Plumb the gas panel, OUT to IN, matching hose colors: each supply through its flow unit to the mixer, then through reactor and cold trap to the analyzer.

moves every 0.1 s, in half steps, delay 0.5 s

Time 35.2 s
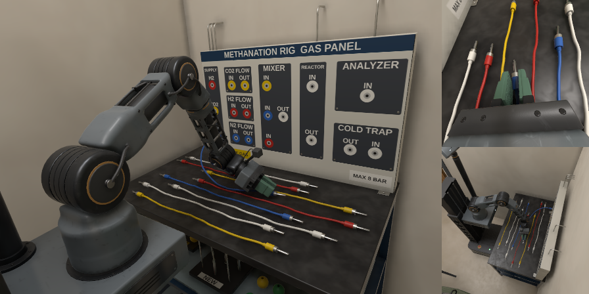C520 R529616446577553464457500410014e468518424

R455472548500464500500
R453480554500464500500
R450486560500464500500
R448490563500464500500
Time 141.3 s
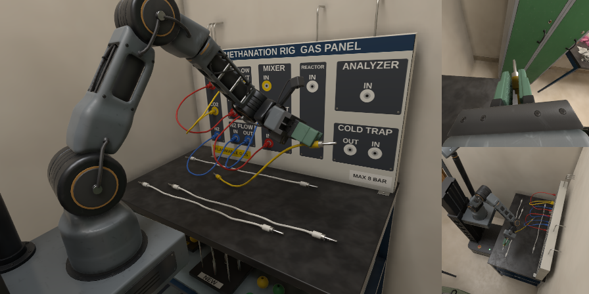C520 R547557397564531430446453430014e464488390

R428426503476478519500
R432432520476476516500
R449448546480474511500
R471468567483470507500
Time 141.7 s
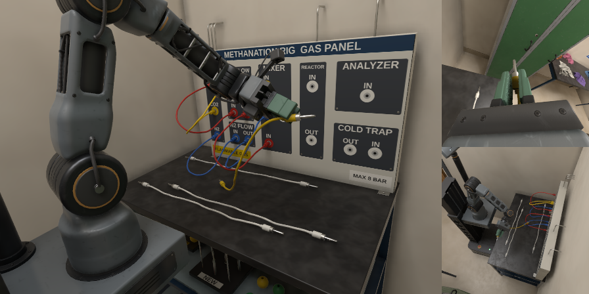C520 R532539392567531432462436433014e446478377

R495488588492466503500
R512502598500464500500
R522512602506462500500
R525520605509462502500
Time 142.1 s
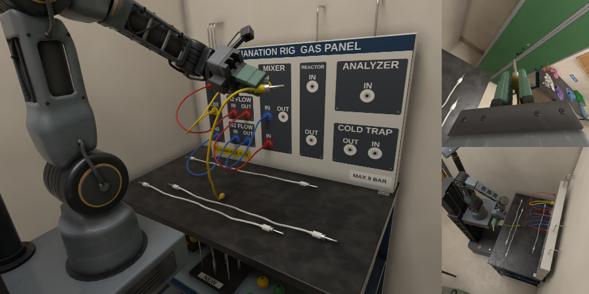C520 R517523393574529439482421441014e431476362

R525524605510464504500
R524528603513464503500
R522530602516464506500
R520530602515464508500
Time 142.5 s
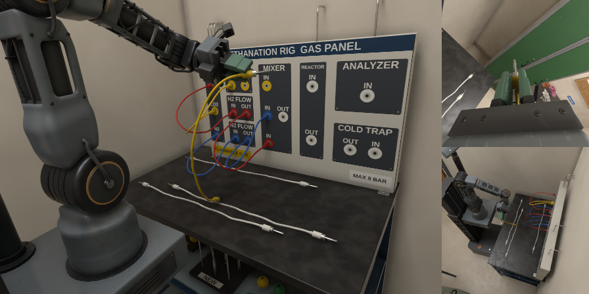C520 R514519410586528457499417444014e432476363

R514530603515464508500
R511530603516466509500
R508530600516466512500
R505532600515466513500
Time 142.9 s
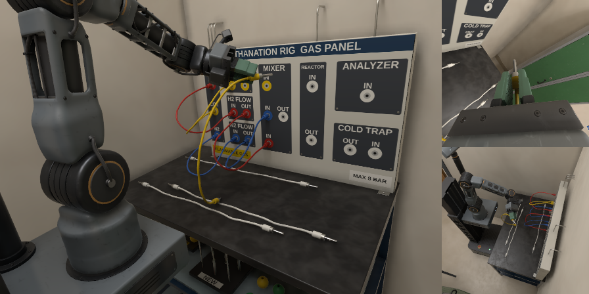C520 R520525433593532483516422440014e437476371

R504530599515468513500
R501528599515468513500
R500526591515470513500
R501520581514474512500
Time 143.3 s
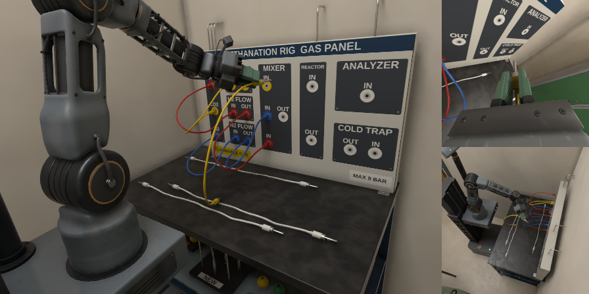C520 R523531455592538511536430438014e441478380

R506512563509482508500
R510506543505490504500
R507502522
R502500507502498501500
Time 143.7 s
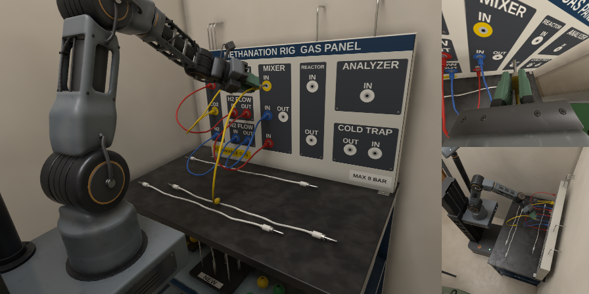C520 R524538476582544536557442442014e446481389

hold
hold
hold
hold
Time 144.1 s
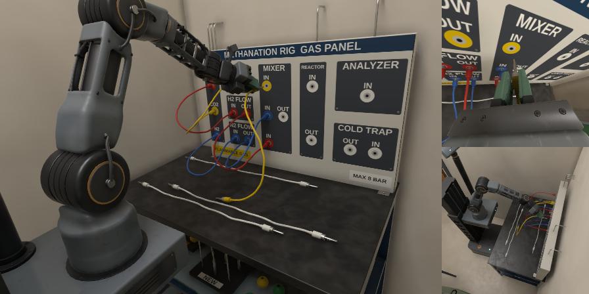C520 R525541490573546550568449447014e451485396

hold
hold
hold
R509500511
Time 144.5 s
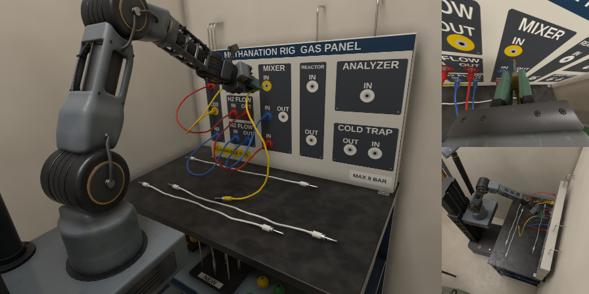C520 R525541491573546551569450447014e451485397

R517502523
R519504524
R516500522
R516498522
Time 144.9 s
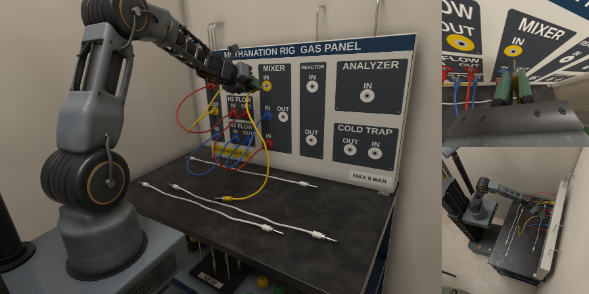C520 R525541491573546551569450447014e451485397

R520498526
R522498530
R523500531
R522498530
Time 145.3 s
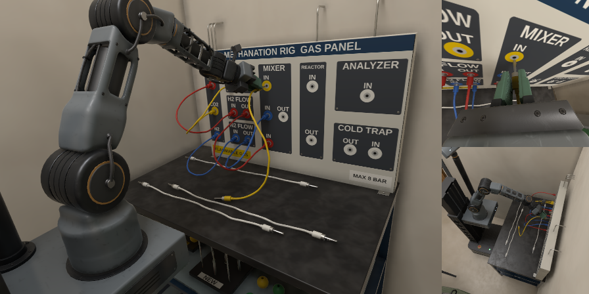C520 R528542495573546551569450447014e453488400

R522500533
hold
hold
hold
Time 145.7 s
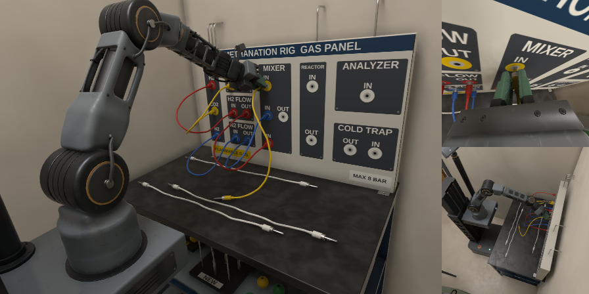C520 R531541499573547550569450447014e456491404

hold
R503498508
R497498500
R496498499
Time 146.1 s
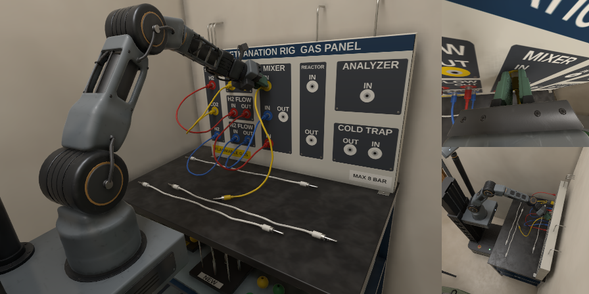C520 R533542501573547549569450447014e457493406

hold
hold
R497498500501498498518
hold
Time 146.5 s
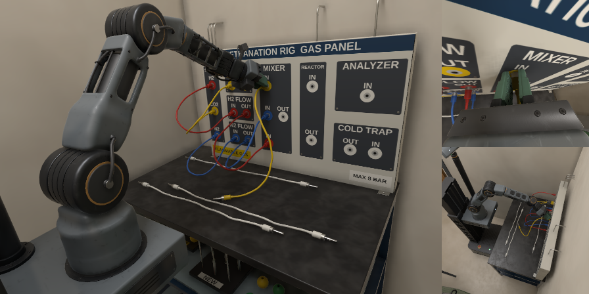C520 R533542501573547550569450447014e457493406

R496498499500500500500
hold
hold
R500500500
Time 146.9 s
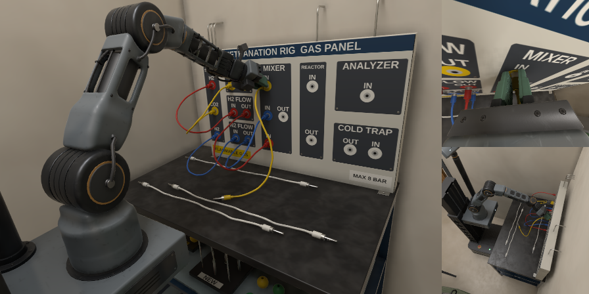C520 R533542501573547550569450447014e457492406

hold
hold
R493494496
R479484487
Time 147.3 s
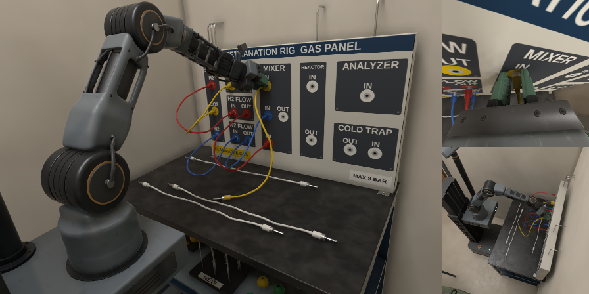C520 R533541501573546550568450447027e457492405

R463474476500494500500
R452472466500484500500
R452480461500476503500
R459498459499470504500
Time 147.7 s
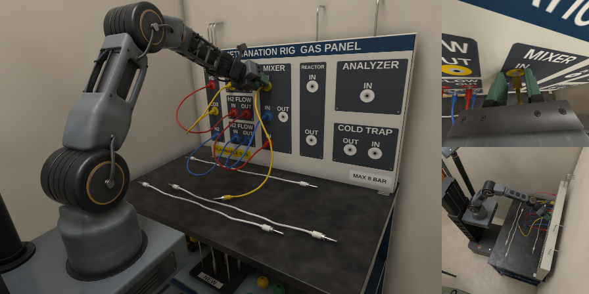C520 R533541501573546551569450447032e456492405

R466516457497466503500
R469530454495466506500
R468540451495466509500
R469548447494466510500
